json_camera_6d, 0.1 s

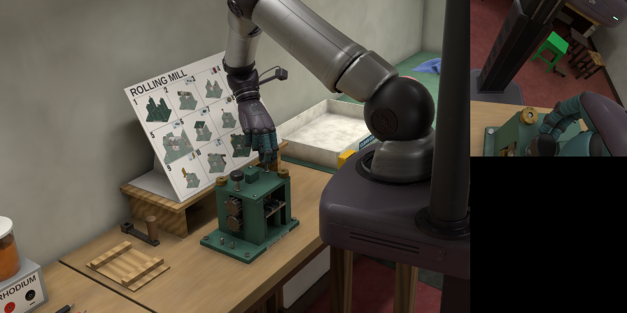R 72 -2 1454, 6 91 42, 32 38 -87, 28, tips 15 25 124, 24 68 125, 6 68 125, -10 43 56, -22 42 51. Camera 798, -6 -91 -42
{"arm": {"position": [0.072, -0.002, 1.454], "rotation": [0.944, -0.187, 0.271, 0.324, 0.378, -0.867], "gripper": 0.028, "thumb": [0.015, 0.025, 0.124], "index": [0.024, 0.068, 0.125], "middle": [0.006, 0.068, 0.125], "ring": [-0.010, 0.043, 0.056], "little": [-0.022, 0.042, 0.051]}}

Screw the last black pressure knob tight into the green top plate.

{"arm": {"position": [0.072, -0.002, 1.454], "rotation": [0.944, -0.187, 0.272, 0.324, 0.378, -0.867], "gripper": 0.038, "thumb": [0.015, 0.019, 0.124], "index": [0.024, 0.074, 0.125], "middle": [0.006, 0.074, 0.125], "ring": [-0.010, 0.043, 0.057], "little": [-0.021, 0.041, 0.051]}}
